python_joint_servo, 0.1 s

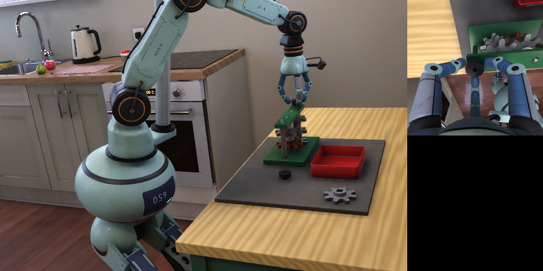R joints -51 22 90 -10 61 167, 324 398 166, 0 0 -100, -38 -93 0, 40, tips 0 -27 146, 25 15 146, -24 14 147. Torso joints 161. Base. Camera 1054 -973 587, -61 73 -31, 79 60 -12
arm.servo_j([-0.889, 0.391, 1.563, -0.169, 1.070, 2.917])
arm.gripper.move(0.040)
arm.move_thumb(0.000, -0.027, 0.146)
arm.move_index(0.025, 0.015, 0.146)
arm.move_middle(-0.024, 0.014, 0.147)
torso.move(0.161)
base.move(0.000, 0.000, 0.000)

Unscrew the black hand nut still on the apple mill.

arm.servo_j([-0.889, 0.391, 1.563, -0.169, 1.069, 2.923])
arm.gripper.move(0.033)
arm.move_thumb(0.000, -0.023, 0.146)
arm.move_index(0.021, 0.013, 0.146)
arm.move_middle(-0.019, 0.011, 0.147)
